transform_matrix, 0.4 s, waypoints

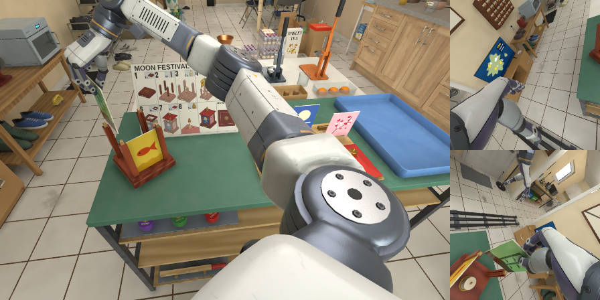R 684 -291 340, 22 7 -97, 12 99 10, 0, tips 15 38 125, 24 52 125, 6 50 126, -10 43 56, -22 42 51. L 595 53 273, 0 0 -100, -100 0 0, 96, tips 15 12 123, 21 -106 124, 4 -106 125, -13 -107 122, -28 -104 102. Base. Head -54 44. Camera 99 -66 621, 42 -58 -69, -81 -58 0
right matrix: -0.969 0.116 0.220 0.684 0.134 0.989 0.068 -0.291 -0.210 0.095 -0.973 0.340; gripper: 0.000; thumb: 0.015 0.038 0.125; index: 0.024 0.052 0.125; middle: 0.006 0.050 0.126; ring: -0.010 0.043 0.056; little: -0.022 0.042 0.051
left matrix: 0.001 -1.000 -0.001 0.595 -1.000 -0.001 0.000 0.053 0.000 0.001 -1.000 0.273; gripper: 0.096; thumb: 0.015 0.012 0.123; index: 0.021 -0.106 0.124; middle: 0.004 -0.106 0.125; ring: -0.013 -0.107 0.122; little: -0.028 -0.104 0.102
base: 0.000 0.000 0.000
head: -0.947 0.768

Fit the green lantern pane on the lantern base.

right matrix: -0.971 0.089 0.222 0.690 0.107 0.992 0.069 -0.286 -0.214 0.091 -0.972 0.323; thumb: 0.016 0.051 0.120; index: 0.022 0.046 0.123; middle: 0.005 0.043 0.122; ring: -0.010 0.044 0.055
left matrix: 0.001 -1.000 -0.001 0.594 -1.000 -0.001 0.000 0.052 0.000 0.001 -1.000 0.274
